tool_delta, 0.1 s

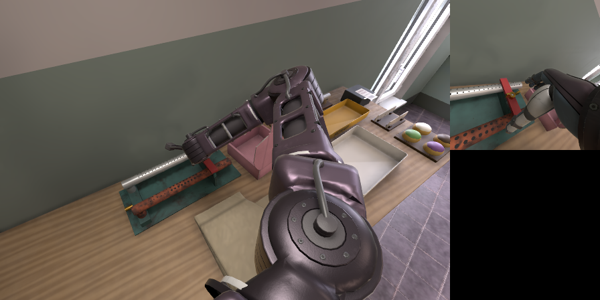R -95 542 487, -20 96 19, 25 -14 96, 81, tips 13 -10 103, 18 89 104, 3 90 105, -11 90 102, -24 88 86. Base. Head -54 48. Camera 773, 0 74 67, 100 0 0

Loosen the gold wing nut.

R501506505500498504491t500511501i500489501m500488500r500488500l500491504 B500500500
